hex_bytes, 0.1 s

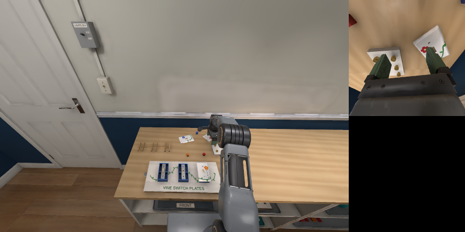R 284 671 604, 4 100 3, -10 -2 99, 84. Base. Camera 731, 0 60 80, 100 0 0

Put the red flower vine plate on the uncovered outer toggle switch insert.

7C88C883B7F97F46541BE800800800
